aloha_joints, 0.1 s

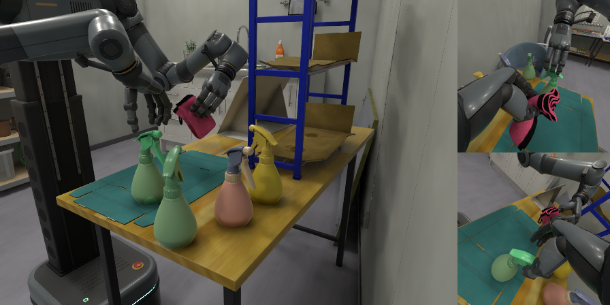R joints 45 44 -46 103 91 -74 -48, 510 -46 217, -1 0 -100, -21 98 0, 58, tips 17 10 124, 27 84 125, 6 84 125, -16 84 121. L joints 15 24 -2 104 74 -92 -3, 506 140 218, -44 -47 -77, -74 67 1, 5, tips 11 -27 123, 23 -47 124, 6 -50 126, -13 -49 121. Torso joints 729. Base. Camera 1148 -534 413, -58 75 -34, 79 61 -1
[0.264, 0.411, -0.038, 1.808, 1.299, -1.597, -0.057, 0.06, 0.011, -0.027, 0.123, 0.023, -0.047, 0.124, 0.006, -0.050, 0.126, -0.013, -0.049, 0.121, 0.786, 0.775, -0.798, 1.802, 1.589, -1.300, -0.836, 0.60, 0.017, 0.010, 0.124, 0.027, 0.084, 0.125, 0.006, 0.084, 0.125, -0.016, 0.084, 0.121, 0.729, 0.000, 0.000, 0.000]

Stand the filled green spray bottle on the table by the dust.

[0.265, 0.412, -0.038, 1.808, 1.299, -1.599, -0.056, 0.00, 0.021, -0.063, 0.108, 0.022, -0.027, 0.113, 0.006, -0.037, 0.118, -0.012, -0.048, 0.121, 0.754, 0.759, -0.823, 1.774, 1.560, -1.271, -0.879, 0.53, 0.017, 0.014, 0.124, 0.027, 0.080, 0.125, 0.006, 0.079, 0.124, -0.016, 0.079, 0.121, 0.729, 0.000, 0.000, 0.000]
